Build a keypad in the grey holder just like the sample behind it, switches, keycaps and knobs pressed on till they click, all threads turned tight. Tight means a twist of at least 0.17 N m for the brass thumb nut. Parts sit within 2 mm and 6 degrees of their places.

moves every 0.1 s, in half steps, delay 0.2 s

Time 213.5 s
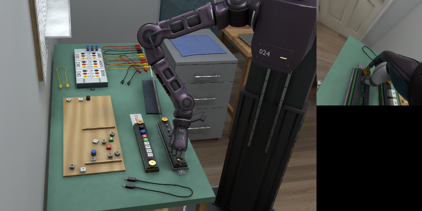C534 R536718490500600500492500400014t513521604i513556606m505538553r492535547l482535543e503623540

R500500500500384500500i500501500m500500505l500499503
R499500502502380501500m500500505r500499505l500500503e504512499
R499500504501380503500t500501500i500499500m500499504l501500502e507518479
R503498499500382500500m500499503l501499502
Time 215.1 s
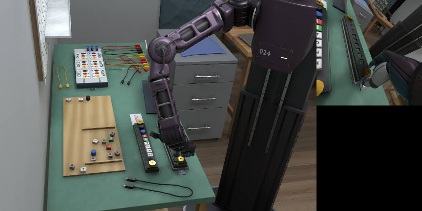C534 R536718490500600500558499581020t512517604i513562605m505536562r492534555l482532550e511623508

R503500499500506500500
R502498501500512500500t500504500i500496500
R502498501499516502500t500503500i500496500
R502500501498524499500t500503500
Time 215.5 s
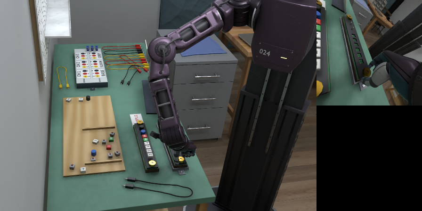C534 R536718490500600501559499580016t513520604i513559605m505536562r492534555l482532550e511624508

R502500501500534500500t500503500i500501500
R502500501500558500500t500501500i500499500e484498537
R503500499500584500500t501506499i501493499m500500499r500500499
R502500501500604500500t501511497i501487497m500500497r500500497l500500498
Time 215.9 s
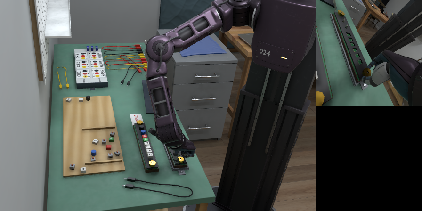C534 R536718490500600500572500569012t512522604i513558605m505536562r492534555l482532550e509624512

R501498503500608500500t502514496i502485495l501500498e476494585
R501498503498608499500t502514496i502486496m500500497
R502498501498610499500i502486496m500500497r500500498l501501498e484488579
R502498501498610499500r500500498
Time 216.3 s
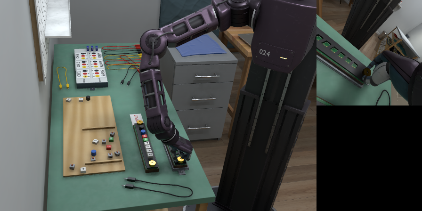C534 R536718490500600501599500511009t512524604i513555605m505537560r492534553l482532548e505623525

R502498501500610500500t503514496m500500497r500500498l500500498
R503498499500610500500
R503498497498610499500m500500497r500500498l500500498e494482500
R503498497498610499500
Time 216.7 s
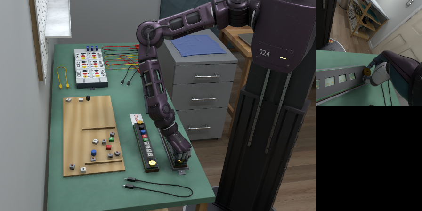C534 R536718490500600501579500439009t511524604i514555605m505537557r492534551l483533546e502621538

R502498501500608500500
R501498503501578503500t503515496i501488496m500501499r500501498l500501499
R501498503501538503500
R502500501t504514496i501489496m500501499l500501499
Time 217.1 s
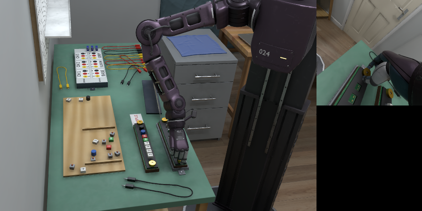C534 R536718490501600500514500401009t512523604i514554605m505537554r492533549l482533544e502620538

Rt503509498i501493498r499501499
Rt502506499i500495499l500501500
Rm500500501r499501500
Rt501506499i500495499
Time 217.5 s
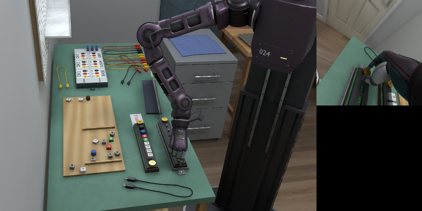C534 R536718490500600500497500400010t513524604i513555605m505538553r492534548l482534543e502621538

R503498499500492500500t501503499i501497499
R503498499500480500500t500499500i501500500m500500499l500499500
R503498499500470500500t500497500i500502500m500500499
R503496499500462500500t500496500i500504500
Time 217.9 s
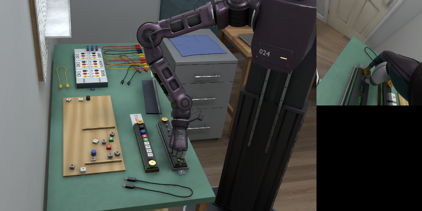C534 R536718490500600500499500400011t513524605i512556605m506538554r491535548l482535543e502621538

R501496496498440499500t500494500i500506500m500499503r500499502l501499502
R503498497498412499500t500496500i500504500m500500505r500499504l501498502
R500500500500392500500m500500506r500499503l501499504
R499500504501386503500m500500505r500499505e508522509
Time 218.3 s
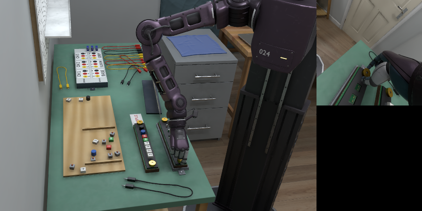C534 R536718490500600500528500404017t513519605i513559605m506537553r491535548l482534544e501618537

R498500506501386503500m500500504
R503498499500386500500m500499503r500500504l500500501
R503500499502384501500m500500502r500500502l500500501e512514426
R503498497502384501500l500500501
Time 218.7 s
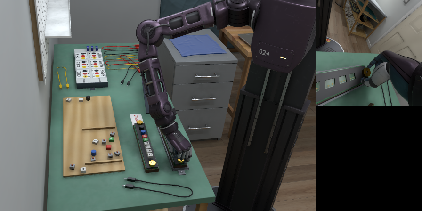C534 R536718490500600499587500451020t513517605i513561605m506537560r491533553l482533548e502621538

R503498497502384501500l500500501e520504408
R503498499502386501500m500500501l500500501
R503498499502418501500l500500501
R503500497500460500500
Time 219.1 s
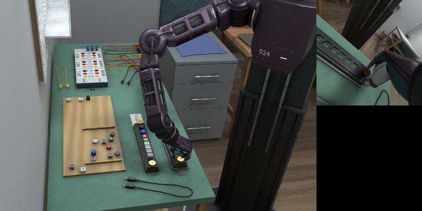C534 R536718490500600499595500530020t513517605i513562605m506537562r491533555l482533549e506624522

hold
R502500501
hold
hold
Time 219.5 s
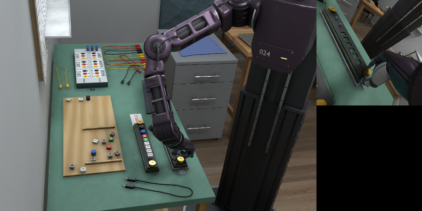C534 R536718490500600500578500563020t513517605i513562605m506537562r491533555l482533550e508624515

Rt500505500i500495500
hold
Rt500505500i500495500
Rt499505500i500494500
Rt499504500i500499500
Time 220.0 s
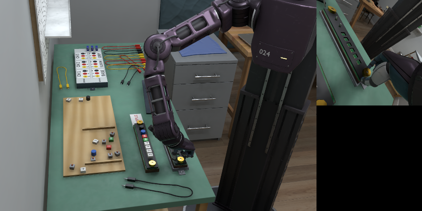C534 R536718490500600500578500562015t513520605i513558606m506537563r491533555l482533550e508624515

Rt500504500
Rt501508498i502489497m500500499
Rt502522492i504475491m500500497r500500498l501500498
Rt504533483i507464481
Rt504534482i505464479m500500497r500500497
